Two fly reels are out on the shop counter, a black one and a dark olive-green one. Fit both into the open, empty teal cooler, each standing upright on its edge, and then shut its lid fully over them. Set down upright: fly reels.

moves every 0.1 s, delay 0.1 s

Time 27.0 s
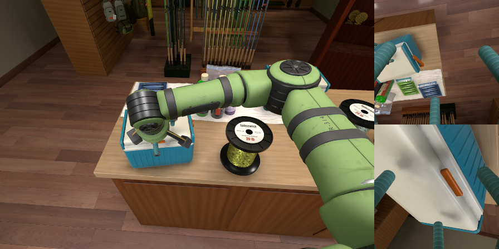C547 R478610341494589546510546412102e551553324 L410538315500600500403500474102e401501249

R501515493e500504500
R500511497
hold
hold
R500505499
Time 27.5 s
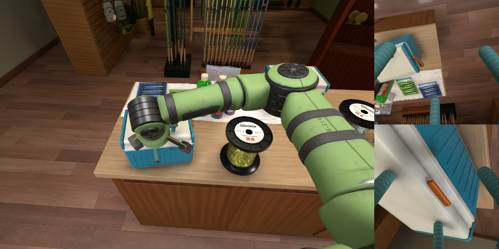C547 R479614339495590543511544411102e550555324 L410538315500600500403500474102e401501249

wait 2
R500493498
R500479496
R501461491495500499500
R502447487493500499500
R503443482491500499500
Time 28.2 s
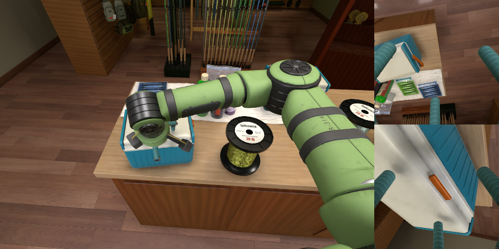C547 R479609337495591542511542410102e551552324 L410538315500600500403500474102e401501249

R503445481490500499500
R502455484492500499500
R501466488493500499500
R500480493
hold
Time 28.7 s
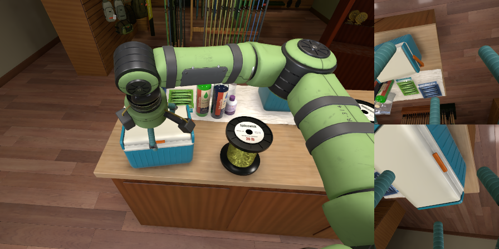C547 R480590331496595532511532406102e551543323 L410538315500600500403500474102e401501249

hold
hold
hold
R500500500
hold
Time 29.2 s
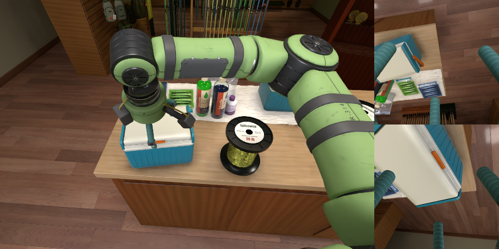C547 R480587330496595530511530405102e551542323 L410538315500600500403500474102e401501249

hold
hold
hold
hold
hold
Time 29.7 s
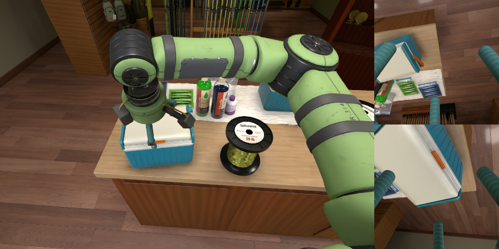C547 R480587330496595530511530405102e551542323 L410538315500600500403500474102e401501249

done
